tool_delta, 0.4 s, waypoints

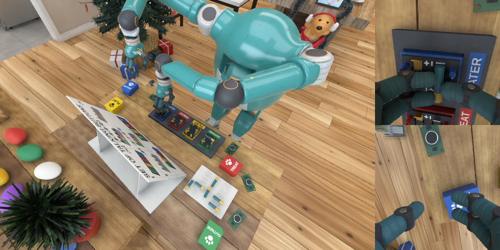R -217 579 733, 0 100 0, -71 0 -70, 32, tips 0 -25 145, 12 24 147, -12 25 147. L -86 672 567, -4 98 -17, 60 16 78, 5, tips 0 12 130, 12 -10 131, -12 -10 131. Base. Camera 711, 3 82 58, 100 -4 0

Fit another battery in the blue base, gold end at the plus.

R500500500501500500501t500500500i500500500m500500500 L501501508500500500495t500495497i500505498m500504498 B500500500
